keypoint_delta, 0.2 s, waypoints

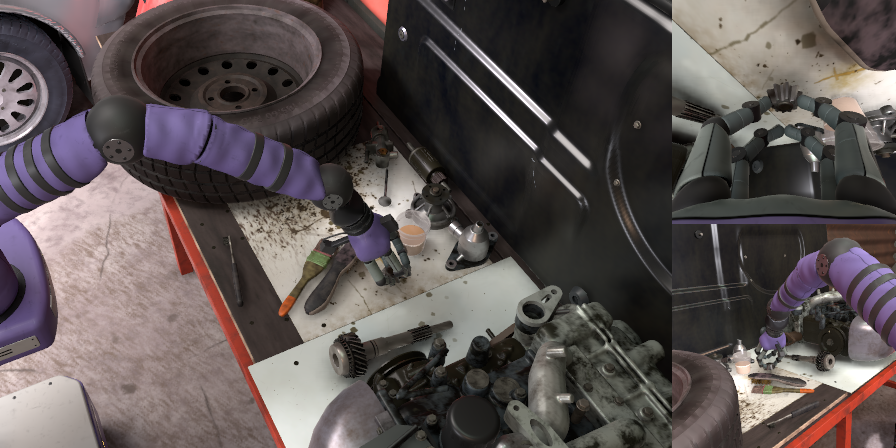R 116 1012 815, 49 87 3, -6 0 100, 27, tips 18 -20 146, 18 22 146, -18 7 142, -18 -7 142. Camera 1779, 0 74 68, 100 0 0

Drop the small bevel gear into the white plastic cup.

R501457502500501515501501486t500512496i500484495m500499500r500501499
